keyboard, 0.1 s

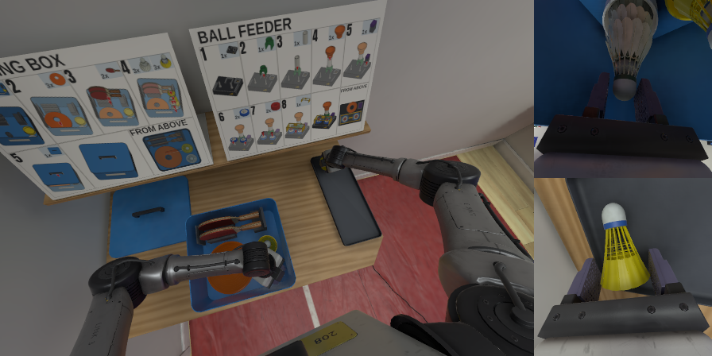R 284 815 430, 6 93 36, 26 33 -91, 65. L 31 726 -31, 36 90 -23, 53 1 85, 36. Base. Head -21 67. Camera 1655, 0 92 40, 100 0 0

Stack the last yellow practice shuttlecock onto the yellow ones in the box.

R> r6 s1 x1 L> r6
